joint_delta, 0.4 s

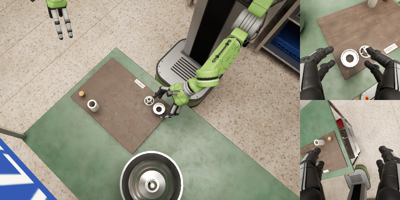R joints 22 19 59 46 143 139 -136, 629 -350 254, 34 14 -93, -33 -91 -26, 126, tips 18 -74 147, 18 74 147, -18 74 147, -18 -74 147. L joints 5 -32 67 67 47 -79 75, 567 142 76, 58 -33 -75, -50 -87 0, 74, tips 19 45 147, 18 -45 147, -18 -45 146, -18 44 147. Torso joints 776. Base. Camera 816 293 1033, -23 -20 -95, -67 74 1

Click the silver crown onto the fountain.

R500501499500500499500500i500500500m500500500 L464508475490415581564501t500500500i500500500m500499500r500500500 B500500500
